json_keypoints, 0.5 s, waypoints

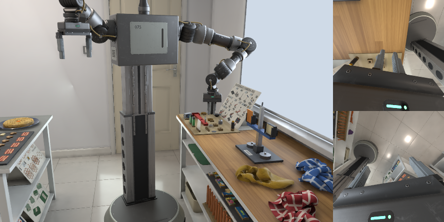R 460 -420 558, 0 0 -100, 48 -88 0, 110. L 193 380 173, 0 0 -100, -46 -89 0, 22. Base. Camera 1603 -534 629, -89 38 -26, 40 92 0
{"right": {"points": [460.0, -419.8, 677.6, 428.7, -362.8, 557.6, 491.1, -476.9, 557.6]}, "left": {"points": [192.4, 379.5, 293.2, 183.0, 361.0, 173.2, 202.5, 398.1, 173.3]}, "base": [0.0, 0.0, 0.000]}

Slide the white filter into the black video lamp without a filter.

{"right": {"points": [459.9, -419.8, 677.6, 428.7, -362.9, 557.5, 491.0, -477.0, 557.6]}, "left": {"points": [39.0, 380.1, 234.2, 34.9, 359.1, 114.1, 44.5, 401.6, 114.2]}}
